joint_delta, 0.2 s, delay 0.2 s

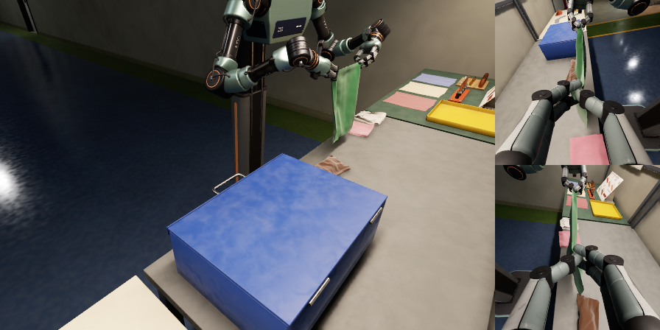R joints 3 34 123 91 -83 25, 414 -129 1159, 11 87 -48, 98 -1 21, 0, tips 0 0 144, 12 2 146, -12 3 148. L joints 3 34 123 92 -84 25, 415 132 1160, 10 -87 -48, -98 0 -21, 0, tips 0 0 144, 12 -1 146, -12 0 146. Torso joints 850. Base. Camera 911 -1158 1458, -56 63 -54, 74 67 0

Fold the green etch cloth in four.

R410584565535584502500t500526481i500477486m500473483 L416582560538573503500t500474481i500524486m500522487 B500500500
